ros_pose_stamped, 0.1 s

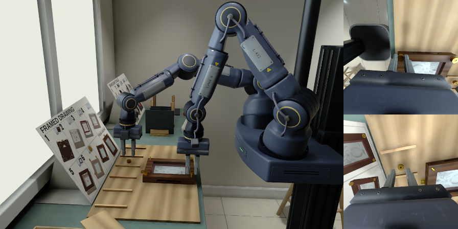R 630 -20 57, 0 0 -100, -99 10 0, 30. L 368 135 69, 0 0 -100, 100 -9 0, 18. Base. Camera 422 1007 549, 3 -95 -30, -100 -3 2
right_pose: {position: {x: 0.6297, y: -0.0201, z: 0.0571}, orientation: {x: 0.669, y: -0.743, z: 0.002, w: 0.000}}
right_gripper: {position: 0.0297}
left_pose: {position: {x: 0.3682, y: 0.1355, z: 0.0688}, orientation: {x: -0.737, y: -0.676, z: 0.001, w: 0.002}}
left_gripper: {position: 0.0176}
base: {forward: 0.0000, left: 0.0000, turn_left: 0.000}

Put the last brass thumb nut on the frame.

right_pose: {position: {x: 0.6290, y: -0.0209, z: 0.0532}, orientation: {x: 0.669, y: -0.743, z: 0.002, w: 0.000}}
left_pose: {position: {x: 0.3682, y: 0.1329, z: 0.0691}, orientation: {x: -0.728, y: -0.686, z: 0.003, w: -0.002}}
left_gripper: {position: 0.0000}
base: {forward: 0.0000, left: -0.0001, turn_left: 0.000}
